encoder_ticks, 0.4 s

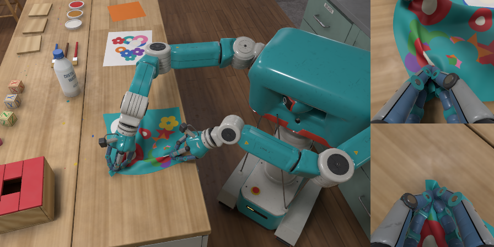R joints 82 70 -56 83 -108 71 -8, 680 -385 16, 54 -3 -84, -63 -67 -39, 0, tips 0 -5 124, 8 0 124, 0 8 124, -7 0 124. L joints 97 1 -58 66 53 -54 163, 535 -263 19, 40 -67 -63, -35 -75 57, 0, tips 0 4 125, 6 0 127, 0 -8 128, -7 0 125. Torso joints 180. Camera 982 97 799, -55 -39 -74, -58 82 0
2986,2843,1410,2991,814,2850,1954,0,0,-5,124,8,0,124,0,8,124,-7,0,124,3154,2060,1390,2801,2645,1429,3907,0,0,4,125,6,0,127,0,-8,128,-7,0,125,180

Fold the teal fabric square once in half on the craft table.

3032,2821,1415,2955,825,2889,1938,0,0,24,99,-31,0,87,0,-31,87,33,0,86,3178,2080,1421,2807,2676,1400,3885,0,0,-29,97,-40,0,83,0,40,84,32,0,85,180
